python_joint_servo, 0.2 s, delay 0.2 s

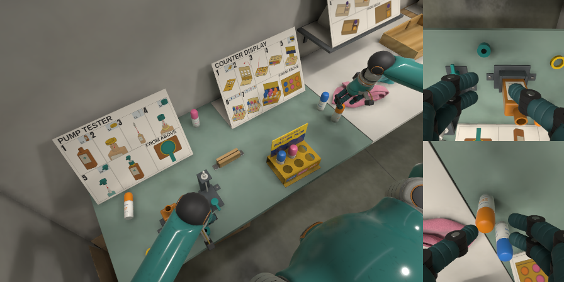R joints 130 108 -90 109 100 -88 -43, 473 -436 148, 20 -6 -98, 32 95 1, 32, tips 0 -25 145, 12 24 147, -12 24 146. L joints 149 109 -87 137 115 -95 -32, 350 293 188, 20 0 -98, 4 100 1, 32, tips 0 25 146, 12 -24 146, -12 -25 147. Torso joints 377. Base. Camera 99 324 945, 52 -23 -82, -50 -86 -7
right.servo_j([2.270, 1.892, -1.565, 1.897, 1.745, -1.536, -0.755])
right.gripper.move(0.032)
right.move_thumb(0.000, -0.025, 0.145)
right.move_index(0.012, 0.024, 0.147)
right.move_middle(-0.012, 0.024, 0.146)
left.servo_j([2.596, 1.906, -1.517, 2.393, 2.012, -1.662, -0.564])
left.gripper.move(0.032)
left.move_thumb(0.000, 0.025, 0.146)
left.move_index(0.012, -0.024, 0.146)
left.move_middle(-0.012, -0.025, 0.147)
torso.move(0.377)
base.move(0.000, 0.000, 0.000)

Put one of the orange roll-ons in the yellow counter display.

right.servo_j([2.247, 1.854, -1.565, 1.786, 1.727, -1.531, -0.799])
right.gripper.move(0.033)
right.move_middle(-0.012, 0.025, 0.146)
left.gripper.move(0.033)
left.move_thumb(0.000, 0.024, 0.146)
